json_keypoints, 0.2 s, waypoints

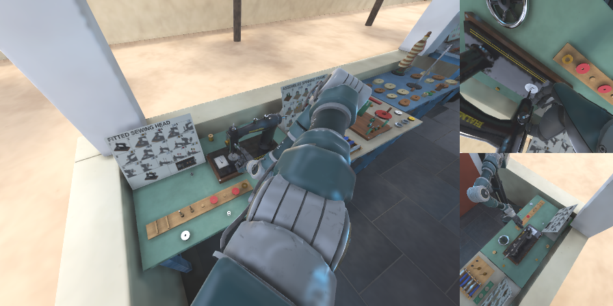R 323 -523 184, 84 -54 -4, -2 4 -100, 41, tips 15 19 124, 24 75 125, 6 75 125, -10 40 64, -22 40 57. Base. Head -57 50. Camera 93 -71 797, 35 -53 -77, -84 -55 0
{"arm": {"points": [222.2, -457.6, 188.6, 323.5, -524.1, 214.4, 322.2, -521.6, 153.4], "thumb": [14.6, 18.7, 124.5], "index": [23.8, 74.7, 125.1], "middle": [6.3, 74.8, 125.4], "ring": [-9.7, 39.7, 64.0], "little": [-21.9, 40.2, 56.8]}, "base": [0.0, 0.0, 0.000], "head": [-0.990, 0.875]}

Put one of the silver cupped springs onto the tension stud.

{"arm": {"points": [205.3, -427.9, 185.6, 297.7, -508.3, 204.1, 298.3, -498.2, 143.7], "thumb": [14.7, 18.3, 124.5], "index": [23.8, 74.9, 125.1], "middle": [6.4, 75.0, 125.4], "ring": [-9.8, 39.7, 66.0], "little": [-21.9, 40.2, 57.9]}, "head": [-0.983, 0.872]}
